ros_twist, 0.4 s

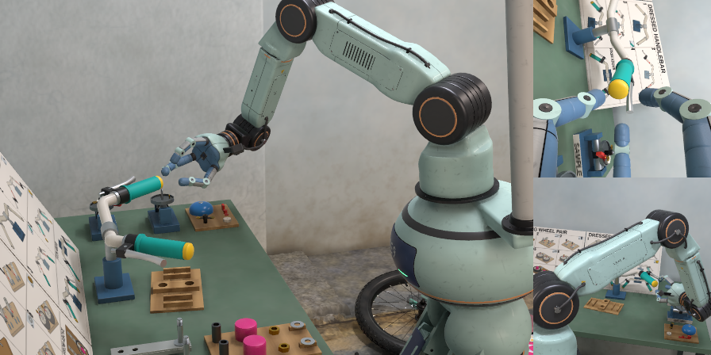R 511 -240 163, 75 64 -13, 53 -48 70, 42, tips 0 -29 146, 25 14 147, -25 14 146. Base. Camera 575 1472 733, -14 -93 -33, -99 16 -1

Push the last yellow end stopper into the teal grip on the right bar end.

twist: {linear: {x: -0.064, y: -0.054, z: 0.074}, angular: {x: -0.45, y: 0.52, z: 0.00}}
gripper: {position: 0.042}
thumb: {thumb_x: 0.000, thumb_y: 0.000, thumb_z: 0.000}
index: {index_x: 0.000, index_y: 0.000, index_z: 0.000}
middle: {middle_x: 0.000, middle_y: 0.000, middle_z: 0.000}
cmd_vel: {linear: {x: 0.000, y: 0.000}, angular: {z: 0.000}}
